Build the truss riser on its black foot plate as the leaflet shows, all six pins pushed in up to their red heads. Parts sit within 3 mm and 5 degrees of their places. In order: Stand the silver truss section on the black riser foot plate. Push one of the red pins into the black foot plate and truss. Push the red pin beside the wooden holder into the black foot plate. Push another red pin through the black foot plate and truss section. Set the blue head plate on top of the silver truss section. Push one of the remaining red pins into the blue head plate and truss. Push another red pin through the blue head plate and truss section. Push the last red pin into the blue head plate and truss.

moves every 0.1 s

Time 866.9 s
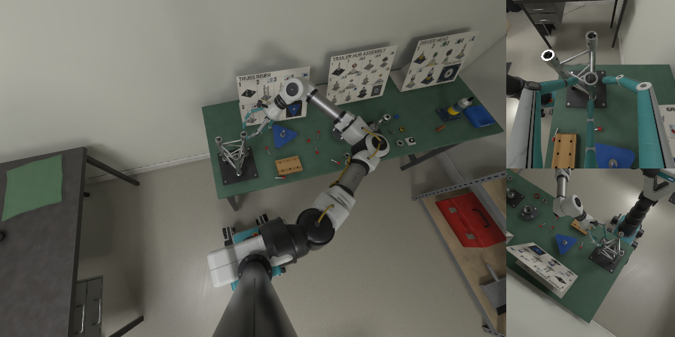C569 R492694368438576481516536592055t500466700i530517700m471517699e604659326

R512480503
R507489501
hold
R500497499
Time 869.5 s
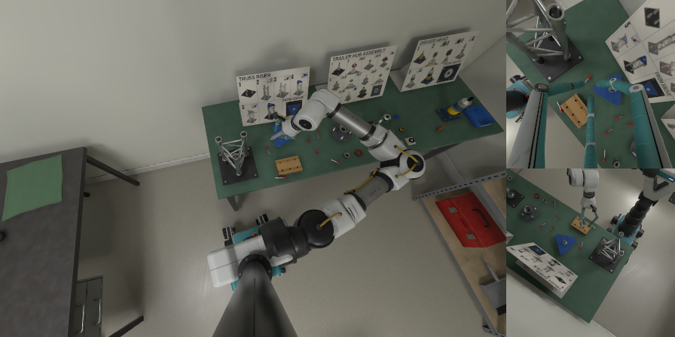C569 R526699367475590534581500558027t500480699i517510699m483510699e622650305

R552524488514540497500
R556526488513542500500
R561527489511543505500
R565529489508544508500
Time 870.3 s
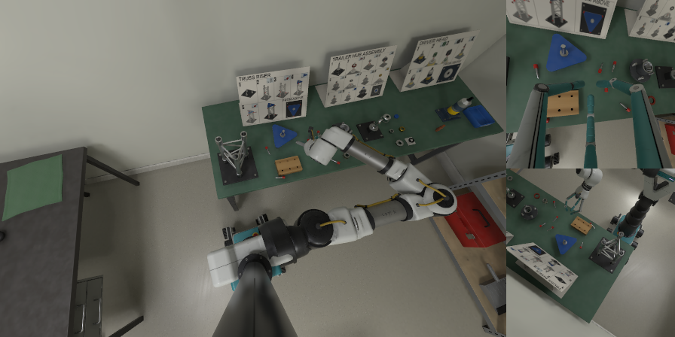C569 R568717363511583555594509468027t500480699i517510699m483510699e634649274

R575528493489545523500
R575528494486545524500
R573529495484544524500e502500475
R570529495482543523500e501503487
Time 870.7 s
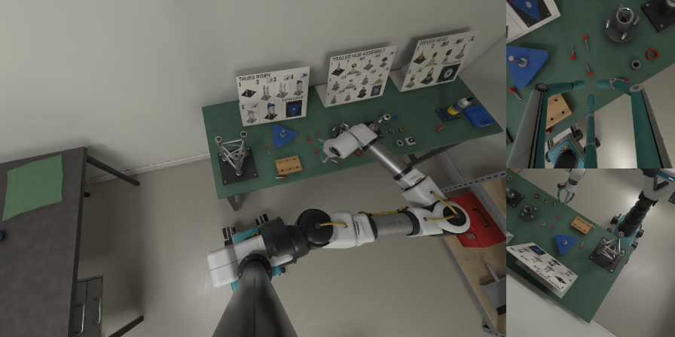C569 R592727360511592537562522425027t500480699i517510699m483510699e635648261

R564530496481541521500
R558531497481538518500
R549532498483532514500
R541532498485527510500
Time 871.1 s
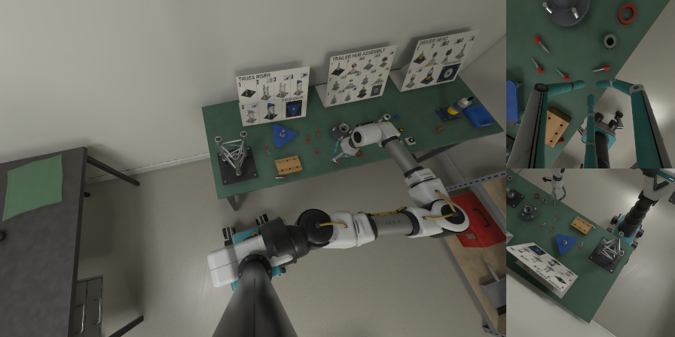C569 R611738357501599514520513403027t500480699i517510699m483510699e635649263

R530531498489520506500
R521528498492515504500
R511522498496509502500
R505514498498505501500
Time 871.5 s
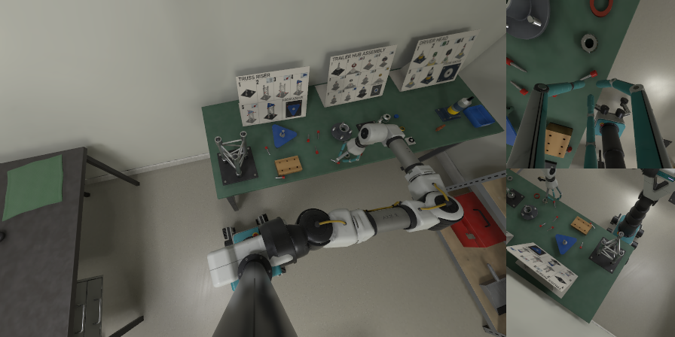C569 R619748356495600503501503400027t500480699i517510699m483510699e634649268

R501507498
hold
hold
hold
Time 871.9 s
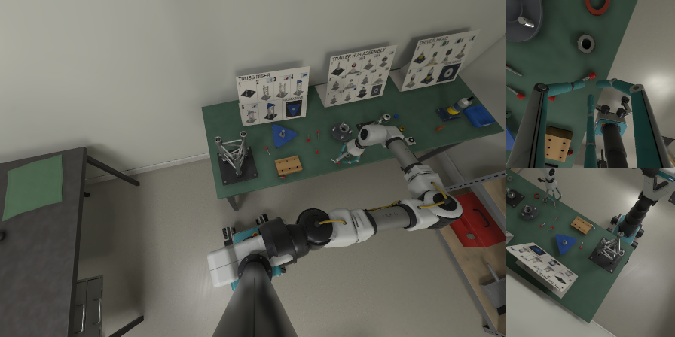C569 R619750356495600503499503400027t500480699i517510699m483510699e634649269

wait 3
R500503500
R502509501500499500500
R504518503
R506525504500498500500
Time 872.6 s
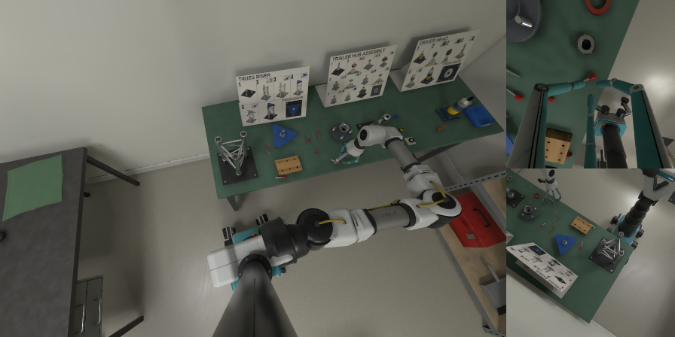C569 R620752356495600502500502400027t500480699i517510699m483510699e634650270

R505526504
R503524502
R501517500
R500511499
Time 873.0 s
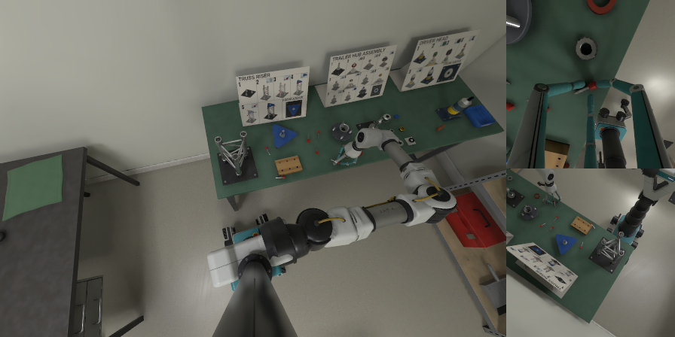C569 R621761357495600502501502400027t500480699i517510699m483510699e633651274

hold
R499502499
hold
hold
